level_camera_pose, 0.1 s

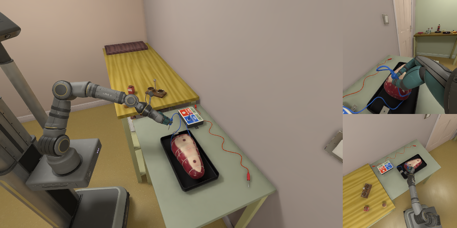R -18 573 657, 71 63 33, 42 0 -91, 1, tips 13 29 104, 14 49 105, 5 38 53. Base. Camera 772, -1 63 78, 100 2 0
R496643414571563533542500409001t500500500i500500500m500500500 B500500500

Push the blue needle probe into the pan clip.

R499651425583549525528500404000t501510497i501491497
